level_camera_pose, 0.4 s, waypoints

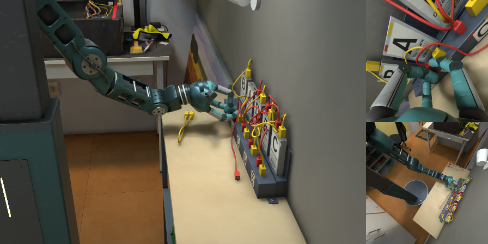R 160 618 1212, 90 43 9, -42 90 -3, 12, tips 0 15 120, 12 7 149, -12 7 149. Base. Camera 688, 0 48 88, 100 0 0
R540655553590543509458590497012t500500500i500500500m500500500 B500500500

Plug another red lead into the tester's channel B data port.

R540654553590543509457590497000i480488487m520488487
